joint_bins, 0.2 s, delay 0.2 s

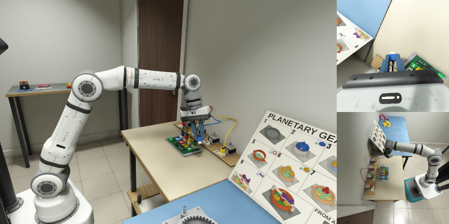R joints 32 20 75 -14 75 -50, 527 -352 130, 2 -30 -95, -35 89 -28, 17. Torso joints 204. Camera -80 -744 495, 68 64 -35, 70 -72 4

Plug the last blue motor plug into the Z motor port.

123 124 143 152 91 162 0 128
